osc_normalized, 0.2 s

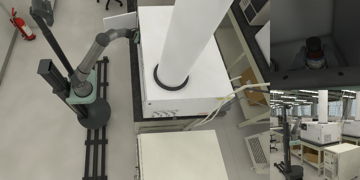R 628 404 1020, 93 -12 -36, -13 -99 0, 34. Base. Camera 432 -654 2174, 4 43 -90, 100 -5 2

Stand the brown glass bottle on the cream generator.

[0.000, 0.000, 0.000, 0.000, 0.000, 0.000, 0.56, 0.000, 0.000, 0.000]
